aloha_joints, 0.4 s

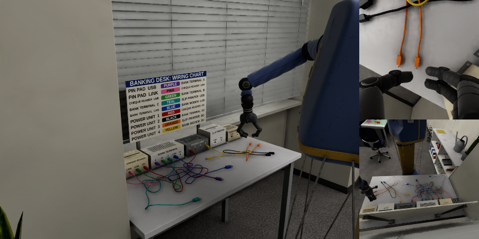R joints 75 81 -105 99 -68 -12 106, 512 -712 52, -9 -11 -99, 99 3 -10, 25, tips 0 -25 159, 15 23 160, -15 23 160. Torso joints 858. Camera 118 1081 721, 44 -85 -29, -89 -45 -2
[1.311, 1.406, -1.833, 1.733, -1.188, -0.204, 1.852, 0.16, 0.000, -0.025, 0.159, 0.015, 0.023, 0.160, -0.015, 0.023, 0.160, 0.858]

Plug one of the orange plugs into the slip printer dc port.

[1.308, 1.409, -1.833, 1.729, -1.186, -0.201, 1.856, 0.17, 0.000, -0.025, 0.159, 0.015, 0.023, 0.160, -0.015, 0.023, 0.160, 0.858]
